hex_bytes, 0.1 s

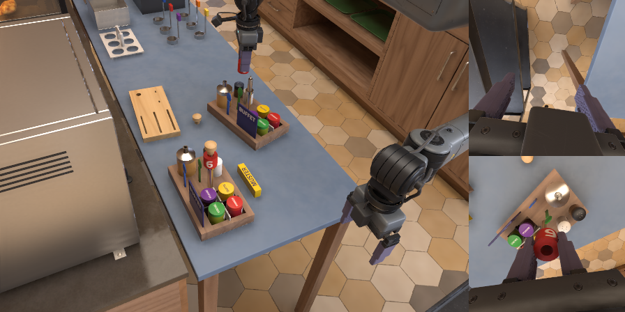R 62 640 1030, -1 100 0, -12 0 99, 33. L 299 672 440, 0 100 0, -38 0 92, 94. Base. Camera 851, 4 71 70, 100 -5 0

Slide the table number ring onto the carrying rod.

7C17DD7FF7F07EC7F1FFF800800800800800800000800800800
